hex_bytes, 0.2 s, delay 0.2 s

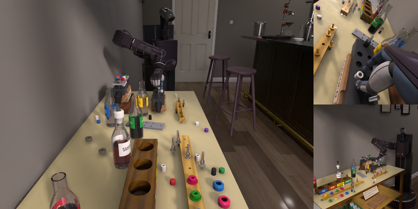R 17 346 1161, 12 99 -8, -37 -3 -93, 12, tips 13 22 104, 13 57 105, 5 36 59, -9 35 51, -19 34 46. Base. Camera 1245, 0 35 94, 100 1 0

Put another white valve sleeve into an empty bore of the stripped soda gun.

8337BD7028157EE726CE48008008008008008008007FF80C80080080F8057F980F800800800
